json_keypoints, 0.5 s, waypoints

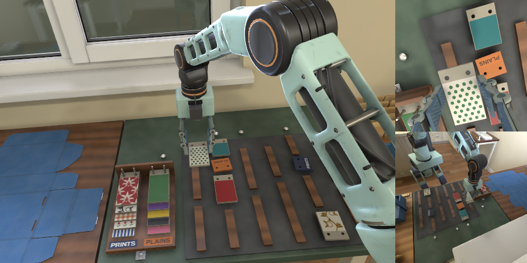R 631 49 104, 0 0 -100, -34 -94 0, 55. Camera -15 299 703, 73 -28 -62, -40 -91 -5
{"arm": {"points": [631.2, 48.9, 223.9, 644.1, 84.2, 103.9, 618.3, 14.0, 103.8]}}

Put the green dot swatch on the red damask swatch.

{"arm": {"points": [643.9, 220.0, 230.7, 655.6, 251.9, 111.0, 633.4, 189.8, 110.4]}}
